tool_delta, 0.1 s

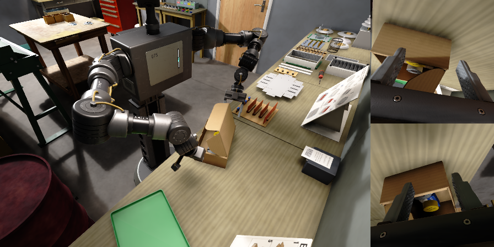R 30 673 541, 19 89 42, -90 0 43, 58. L 242 679 843, -24 79 -56, 94 4 -35, 78. Base. Camera 776, -1 66 75, 100 1 0

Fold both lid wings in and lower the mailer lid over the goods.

R507468538497489494520 L505474532498504502497 B500500500
